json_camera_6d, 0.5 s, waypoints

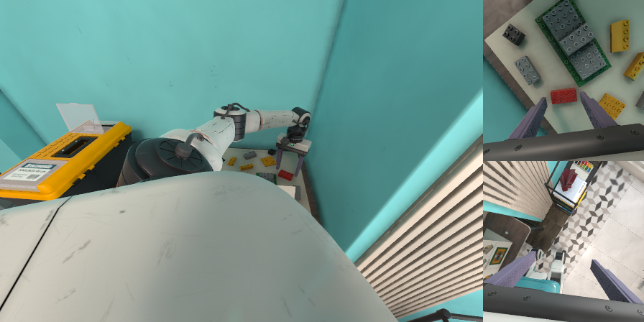R 303 237 9, 0 77 64, 29 61 -73, 128. L 209 40 815, -1 77 64, -85 -34 41, 77. Base. Head 73 40. Camera 607, 0 -77 -64
{"right": {"position": [0.303, 0.237, 0.009], "rotation": [0.958, -0.184, 0.221, 0.287, 0.614, -0.735], "gripper": 0.128}, "left": {"position": [0.209, 0.040, 0.815], "rotation": [-0.530, 0.537, -0.656, -0.848, -0.341, 0.406], "gripper": 0.077}, "base": [0.000, 0.000, 0.000], "head": [1.280, 0.694]}

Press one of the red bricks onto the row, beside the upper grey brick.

{"right": {"position": [0.303, 0.237, 0.009], "rotation": [0.958, -0.184, 0.220, 0.287, 0.614, -0.735], "gripper": 0.128}, "left": {"position": [0.209, 0.050, 0.824], "rotation": [-0.547, 0.534, -0.644, -0.837, -0.349, 0.422], "gripper": 0.077}, "base": [0.000, 0.000, 0.000], "head": [1.280, 0.694]}
